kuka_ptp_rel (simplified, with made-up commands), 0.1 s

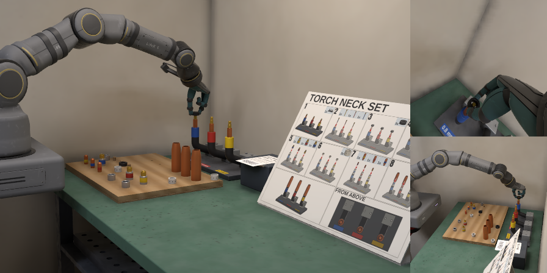R joints -20 56 -15 55 38 36 -13, 679 194 166, -4 25 -97, 98 18 0, 11, tips 14 22 104, 13 55 105, 5 37 55. Torso joints 570. Base. Camera -169 -1265 396, 51 84 -18, 86 -52 1

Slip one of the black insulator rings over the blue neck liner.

PTP_REL {A1 0.13, A2 0.11, A3 0.22, A4 0.25, A5 0.10, A6 -0.35, A7 -0.30}
GRIP(0.0)
